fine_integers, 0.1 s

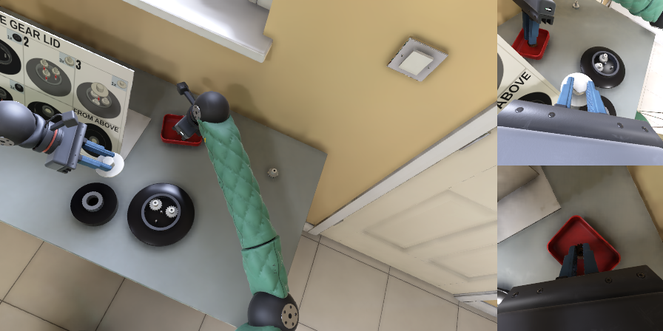R 869 208 35, 1 44 -90, 100 -1 0, 13. L 636 245 128, 42 -63 -66, -83 -56 0, 24. Camera 471 -118 905, 44 10 -89, 57 -80 18
86887,20825,3476,-19792,-19574,-4615,1291,63614,24507,12844,22506,-12015,10223,2419

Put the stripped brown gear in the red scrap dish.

86908,20782,2893,-19790,-19573,-4631,0,63587,24514,12869,22489,-12021,10225,44
